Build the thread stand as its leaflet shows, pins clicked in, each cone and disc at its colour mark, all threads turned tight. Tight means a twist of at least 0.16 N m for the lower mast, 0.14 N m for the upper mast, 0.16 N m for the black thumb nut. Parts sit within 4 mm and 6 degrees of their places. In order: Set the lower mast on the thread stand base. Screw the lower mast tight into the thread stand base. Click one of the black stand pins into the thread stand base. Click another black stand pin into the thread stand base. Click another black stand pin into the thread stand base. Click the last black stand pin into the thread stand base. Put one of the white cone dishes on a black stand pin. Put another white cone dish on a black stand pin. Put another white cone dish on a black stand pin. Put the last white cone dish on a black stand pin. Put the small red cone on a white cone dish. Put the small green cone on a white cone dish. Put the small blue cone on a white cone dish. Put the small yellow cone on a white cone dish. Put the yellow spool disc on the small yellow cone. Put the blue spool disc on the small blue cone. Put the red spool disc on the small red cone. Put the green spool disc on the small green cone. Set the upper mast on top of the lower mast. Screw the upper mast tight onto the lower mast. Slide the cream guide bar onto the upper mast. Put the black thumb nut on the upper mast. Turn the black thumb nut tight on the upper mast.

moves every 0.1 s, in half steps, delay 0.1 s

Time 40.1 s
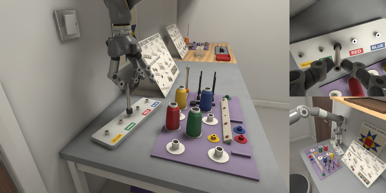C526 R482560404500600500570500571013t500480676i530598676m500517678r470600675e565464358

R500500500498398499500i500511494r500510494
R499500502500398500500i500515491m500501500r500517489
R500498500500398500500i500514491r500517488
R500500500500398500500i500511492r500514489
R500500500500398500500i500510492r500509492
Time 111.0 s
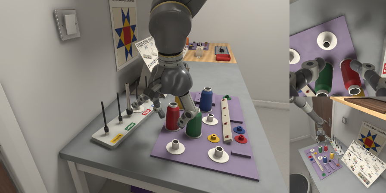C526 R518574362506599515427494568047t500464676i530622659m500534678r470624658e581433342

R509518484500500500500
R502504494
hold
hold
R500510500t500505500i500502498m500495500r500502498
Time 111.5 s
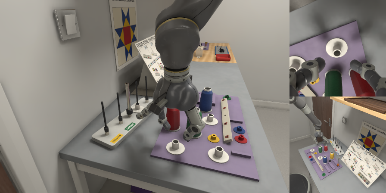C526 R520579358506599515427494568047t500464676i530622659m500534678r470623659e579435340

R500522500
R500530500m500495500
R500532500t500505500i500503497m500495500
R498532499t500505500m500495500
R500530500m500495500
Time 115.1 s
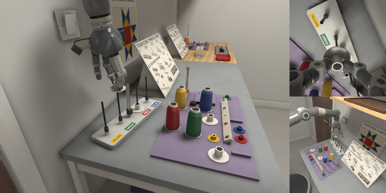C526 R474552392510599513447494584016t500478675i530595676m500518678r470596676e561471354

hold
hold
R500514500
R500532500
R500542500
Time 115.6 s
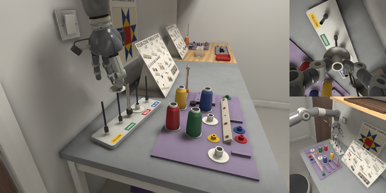C526 R474553392510599513447494584016t500478675i530595676m500518678r470595676e561472354

R498544499
R498548499
R498552499
R500554500
R499552502
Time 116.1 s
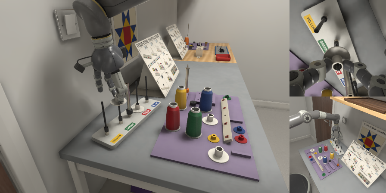C526 R474566392510599513447495584016t500478675i530595676m500518678r470595676e559478355

R500552500
R500550500
R500546500
R499540502
R500536500
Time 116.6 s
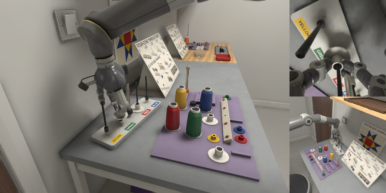C526 R473580392510599513447494584016t500478675i530595676m500518678r470595676e558485355

R500530500
R500520500
R500512500
hold
hold
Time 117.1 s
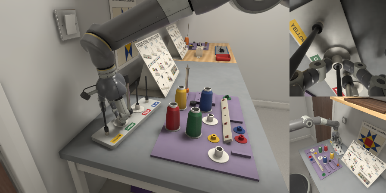C526 R473588392510599513447494584016t500478675i530595676m500518678r470595676e557490356

hold
Rt500505498m500492497
Rt500499500m500499500
Rt500498500m500501500
R500496500t500497500m500503500
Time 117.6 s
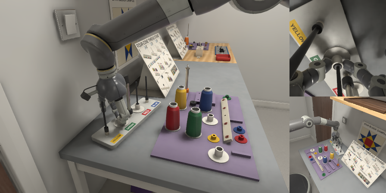C526 R473588392510599513447494584018t500477675i530595676m500519678r470595676e557490356

R500476500t500497500m500504500
R500450500t500492500i500508496m500509500r500508496
R502420501t500488500i500517491m500513500r500517491
R507402503500498500500t500490500i500517491r500517490
R520396504500488500500i500516490r500515490
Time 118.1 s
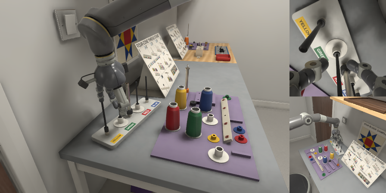C526 R474575392509599513446494584038t500468676i530606671m500530678r470607671e558483355

R537404500498476499500i500514489
R551422493497466501500i500511491r500508494e552378505
R561440489497460501500i500508493
R571456482497458501500
R576468473497456501500r500505496
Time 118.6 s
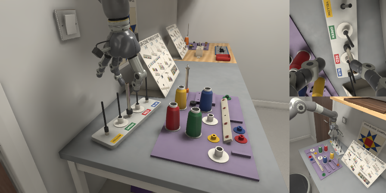C526 R486553391503599514424493565046t500464676i530623658m500534678r470618663e570452355

R580482469496452500500r500505495
R582496465496448500500r500505495
R581508462496446500500r500505496
R577516461494446498500
R575522460494446498500
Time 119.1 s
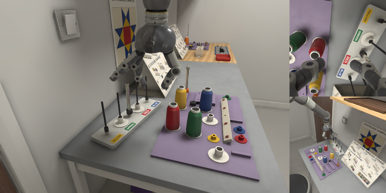C526 R508551381495599511403493521047t500464676i530624657m500534678r470620661e590429355

R571528460494446498500r500504496
R568534457494446498500
R566538456494446498500
R563540457494446498500r500504496
R562542455494448498500
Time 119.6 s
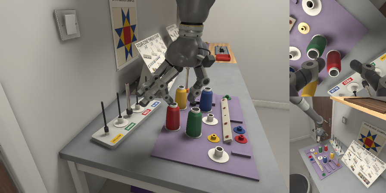C526 R527560369493600503405494469047t500464676i530624657m500534678r470621660e601422358

R561546452496450498500
R559550451496450498500
R558552450495454496500
R556552450497458497500
R547542455499466497500
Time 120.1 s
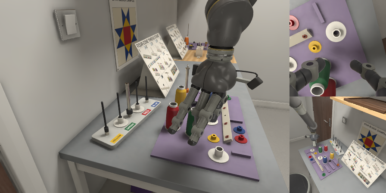C526 R544574356495600497430494429047t500464676i530624657m500534678r470622660e603422361

R538528462499476497500
R523514477498486499500
R510506491
R503500499
hold
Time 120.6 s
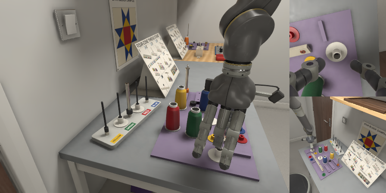C526 R551579349496600495442494418047t500464676i530624657m500534678r470622660e600423361

hold
hold
R500512500t500504500m500496500r500503497
R500524500m500495500
R500530500t500504500m500495500
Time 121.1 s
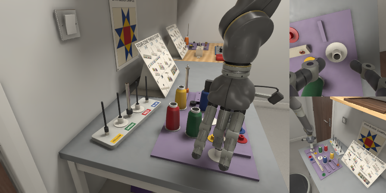C526 R551581349496600495442494419044t500465676i530624657m500533678r470622660e599424361

R500532500t500504500m500495500
R500530500t500504500m500495500
R501528498t500504500m500495500
R500522500500500500500t500504500m500495500
R500514500t500504500m500495500
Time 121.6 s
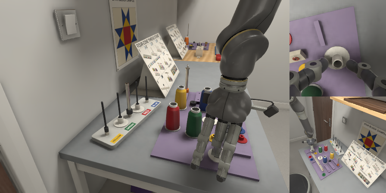C526 R551589349497600495442494419031t500471675i530624657m500525678r470621660e592429361

R499506502t500504500m500495500
Rt500504500m500495500
Rt500504500m500495500
Rt500504501m500495500
Rt500499501m500499500
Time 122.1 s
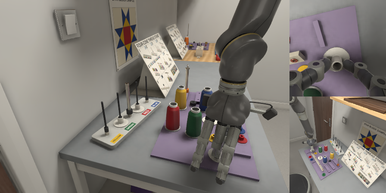C526 R551590349496600495442494419019t500476676i530624657m500519679r470621660e591430361

Rt500503499i500498502m500494497r500503498
R500496500t500507497i500494505m500488495r500499501
R500478500500502500500t500510496i500493506m500484493r500494505
R497454503500506500500i500492506r500492506
R486428514500510500500t500510496i500492506m500485494r500491507
R477412525500516500500t500510497i500492506r500492506
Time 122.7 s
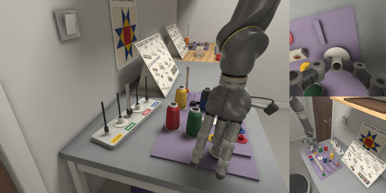C526 R550585349496600495440494420016t500477675i530618662m500517677r470617664e595427361

R463410541500520500500i500492505r500492505
R452416552498524499500i500492505r500494504
R445428564498526499500i500492505r500497502
R440440575499528497500i500492505r500495503
R438454580501528498500i500492505m500485495r500496502
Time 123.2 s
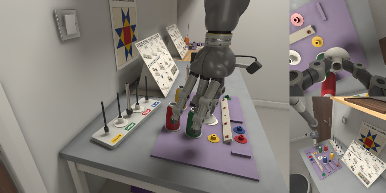C526 R540562361495600496426494433016t500477675i530606670m500517677r470607671e608419362

R437464584500528500500i500492504r500498501e488520528
R439470587500530500500r500498501e482526532
R441476590500530500500r500497501
R441482590502528501500i500498501
R442486593502528501500r500497501
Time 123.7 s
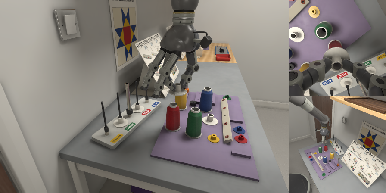C526 R523552384495600497410494456016t500477675i530596676m500517678r470602673e604425369

R445490594502528501500r500496502
R447494595501528503500i500499500r500495502
R448498598501526503500
R451500601502524501500
R458504600502522501500
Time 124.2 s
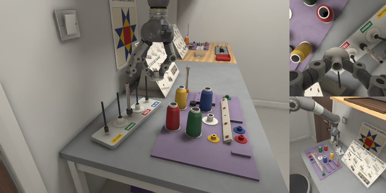C526 R507550411494600498402494482016t500477675i530594676m500517678r470596676e594438378

R466508592502518501500
R481512572501514503500
R493512549501508503500
R501506524502504501500
hold
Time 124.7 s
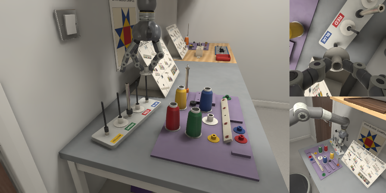C526 R500552432494600499400494497016t500477675i530594676m500517678r470595676e586455385

hold
R498514499
R497530501
R498542499
R498546499
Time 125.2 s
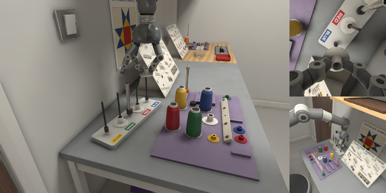C526 R500555433494600500400494498016t500477675i530594676m500517678r470595676e585456386

R500548500
R500552500
R498552499
R499554497
R500550500
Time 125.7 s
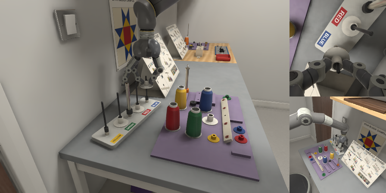C526 R499569433495600500400495498016t500477675i530594676m500517678r470595676e582463388

R500550500
R500546500
R500542500
R500534500
R500530500
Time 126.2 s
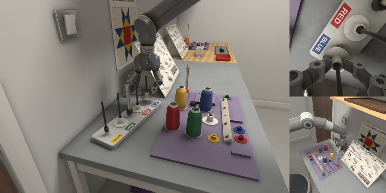C526 R499583433494600500400494498016t500477675i530594676m500517678r470595676e580470389

R500520500
R500512500
R500506500
hold
hold
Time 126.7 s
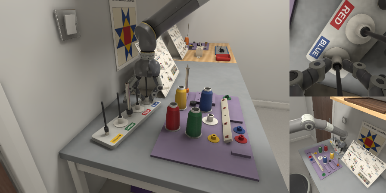C526 R499588433494600500400494498016t500477675i530594676m500517678r470595676e579473390

hold
Rt500505498m500492497
Rt500499500m500499500
Rt500498500m500501500
R502494501t500497500m500503500
R502476501t500497500m500504500
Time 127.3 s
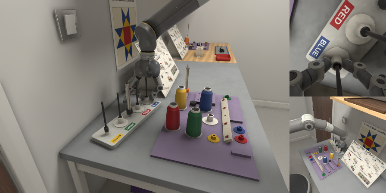C526 R499588433494600500400494498019t500475676i530594676m500518678r470595676e579473390

R500452500t500492500i500509496m500510500r500509496
R501422498t500488500i500519490m500514500r500517491e516458498
R501398498t500491500i500520489r500517490
R503390499500510500500i500516489r500516489
R506396496498520499500i500512491r500515489
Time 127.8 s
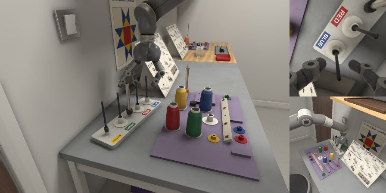C526 R499568433494600500400494499044t500465676i530613667m500532678r470610668e583463389

R522416483498538499500i500510492
R539438473498554499500r500507494
R551456467498562499500i500503497
R555472462499564497500
R556486460499566497500i500501499
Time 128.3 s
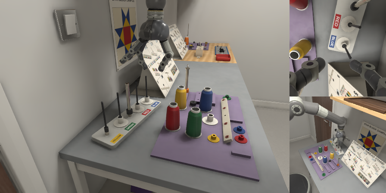C526 R509550427494600503410493543046t500464676i530623658m500534678r470624658e590444381

R555494462501568498500i500504497
R554500464500568500500
R554504464498568499500i500502498
R551508465499568497500
R551512467499570497500
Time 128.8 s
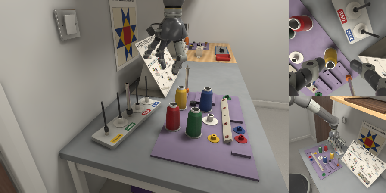C526 R524549417497600506455494589046t500464676i530625656m500534678r470624657e596430368

R549514466498570499500
R549516466500570500500
R549520466501570498500
R547524465501568498500
R545526469500568500500
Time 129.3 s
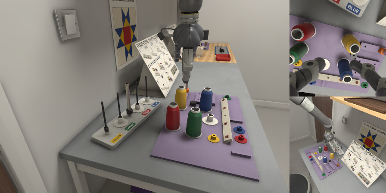C526 R538554408501600506521494598046t500464676i530625657m500534678r470624657e598424358

R547528470500568500500
R547532470498568499500
R545536469498568499500e495500487
R545542471501566498500e489504489
R544548473501564498500
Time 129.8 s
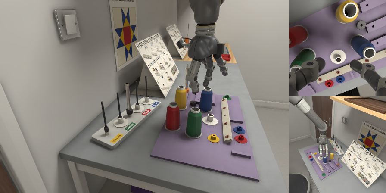C526 R550563399504600504577494564046t500464676i530625657m500534678r470624657e598422352

R539554473500560500500
R533556477500554500500
R521550485500542500500
R511538494500528500500
R503520497500512500500
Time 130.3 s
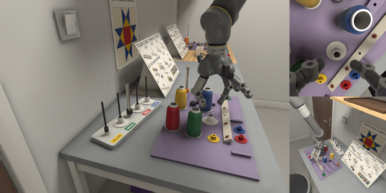C526 R559577394506600501598494519046t500464676i530625657m500534678r470624657e591426351

hold
R500500500500500500500
hold
R500502500t500504500m500496500
R500510500t500505500m500495500
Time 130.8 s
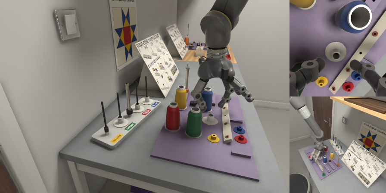C526 R559579394506600501599494516046t500464676i530625657m500534678r470624657e590427351

R501520498m500495500
R500528500t500505500m500495500
R500532500t500505500m500495500
R500532500m500495500
R500530500t500504500m500495500
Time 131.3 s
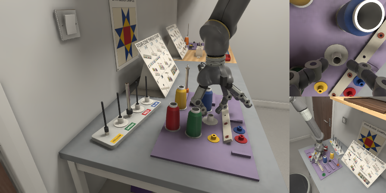C526 R559586393506600501599494516032t500471676i530625657m500526678r470624657e586431353

R500522500t500504500m500495500
R500514500t500504500m500495500
R500506500t500504500m500495500
Rt500504500m500495500
Rt500504500m500495500
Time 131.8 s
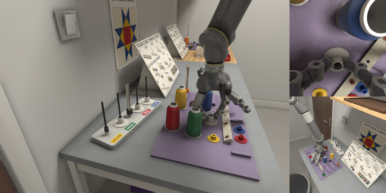C526 R559590393506600501599494516020t500476676i530625657m500520678r470624657e584435355

Rt500501500m500498499
Rt500504499i500497502m500492497r500498502
Rt500507497i500493506m500487494r500494505
R500496500t500510496i500493506m500484493r500493506
R500478500500496500500i500492506m500485494r500492506
R496456498500490500500t500510496i500492506m500485494r500492506
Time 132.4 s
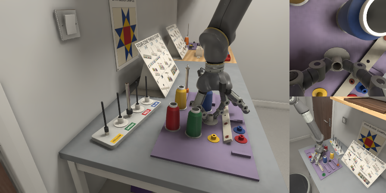C526 R559590393506600501599494516016t500478676i530620661m500517677r470620661e584434355

R484432496500482500500i500492506r500492506
R470416494500474500500i500492505r500492505
R453416493500466500500t500510497i500492505r500492505
R439422490501462498500i500492505r500492505
R427432487501458498500i500492505r500492505e514486486
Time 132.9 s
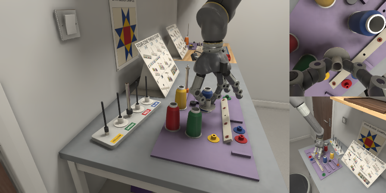C526 R553572392505600502593495536016t500478675i530607670m500517677r470608669e592424348

R422442485498458499500i500492505r500492504
R418452488498456499500i500494503r500492504
R415458486500454500500
R412464483500454500500
R412468483500454500500i500498500r500497501
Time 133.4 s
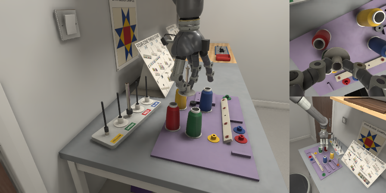C526 R532556388504600504571494570016t500478675i530597676m500517677r470597675e593423345

R411474484500454500500
R409478484499454502500
R407482483499454502500
R407486485500456500500
R405490484500456500500
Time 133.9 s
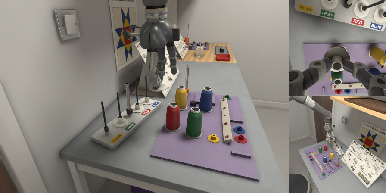C526 R506549384502600506533494594016t500478675i530595676m500517677r470594676e584431346

R403494483499456502500
R403500483499458502500
R404504481499462502500
R411510484499468502500
R419514486501472503500
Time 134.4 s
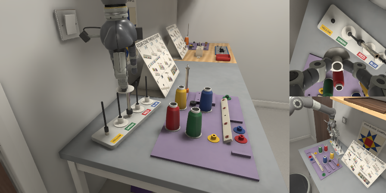C526 R480547379501600506493494600016t500478675i530595676m500517677r470594676e570449349

R435516490501478503500
R451520493499484502500
R471518497499490502500
hold
hold
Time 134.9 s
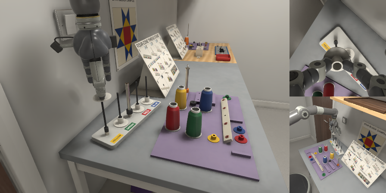C526 R464552376499600506474494596016t500478675i530595676m500517677r470594676e560470349

hold
hold
hold
R499500502
hold
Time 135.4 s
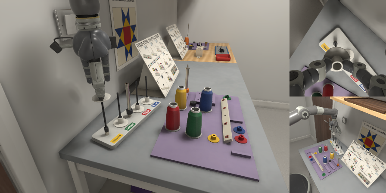C526 R464552376499600506474494596016t500478675i530595676m500517677r470594676e560470349

hold
hold
R500502500
R500514500
R500530500
